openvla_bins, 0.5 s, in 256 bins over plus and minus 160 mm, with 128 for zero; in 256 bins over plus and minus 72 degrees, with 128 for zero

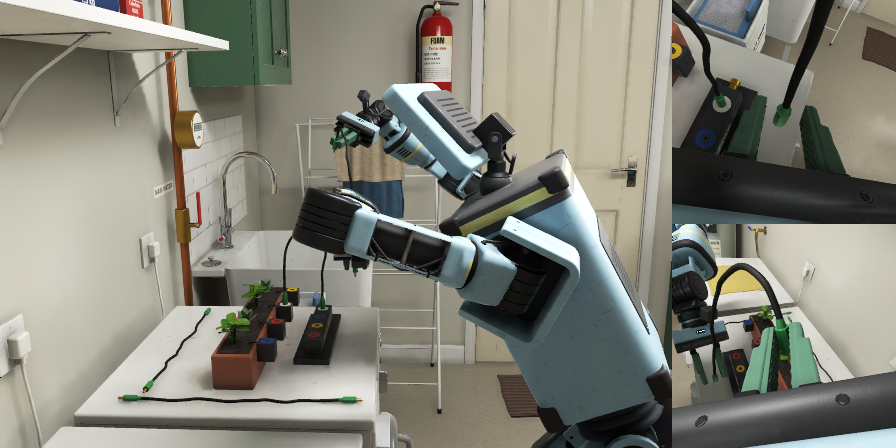R 5 -211 1614, -53 44 -73, -83 -46 32, 11. L 48 97 1511, -1 47 88, 100 -4 4, 32. Base. Camera 1447, -2 -98 -22

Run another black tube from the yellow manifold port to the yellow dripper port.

128 128 128 128 128 128 1 128 128 128 128 128 128 0 128 128 128
